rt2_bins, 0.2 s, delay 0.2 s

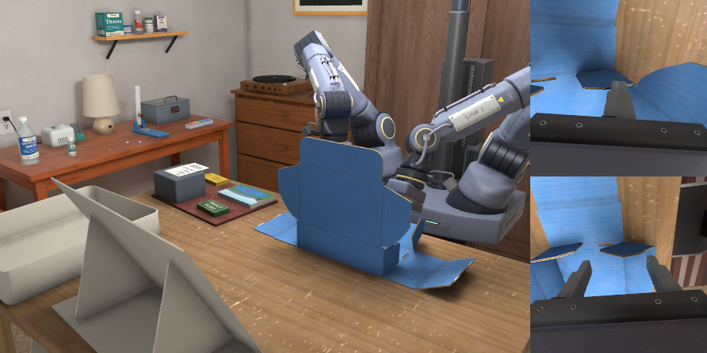R 449 -108 106, 1 0 -100, -100 1 -1, 76. L 564 119 83, 48 -2 -88, 88 -3 48, 0. Base. Camera 1479 532 570, -72 -61 -33, -64 77 -1

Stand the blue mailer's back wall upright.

0 140 128 123 128 128 128 79 128 128 128 128 128 128 254 128 128 128
